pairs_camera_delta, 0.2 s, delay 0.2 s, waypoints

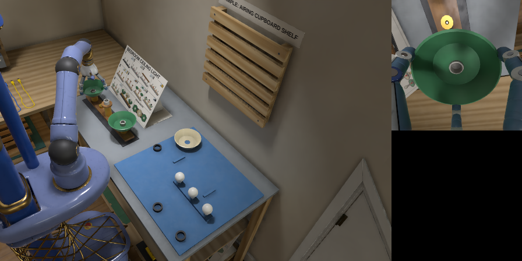R -580 -247 1712, -8 71 70, -99 -10 -1, 135, tips 0 -76 147, 65 37 147, -65 37 147. Base. Camera 1200, 8 -71 -70

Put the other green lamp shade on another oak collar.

position x=+0 y=+9 z=+9 rotation rx=+0.7 ry=-0.2 rz=+0.3 grip=-15 thumb thumb_x=+0 thumb_y=+11 thumb_z=+2 index index_x=-16 index_y=-9 index_z=+4 middle middle_x=+17 middle_y=-8 middle_z=+4 | base forward=+0 left=+0 turn_left=+0.0
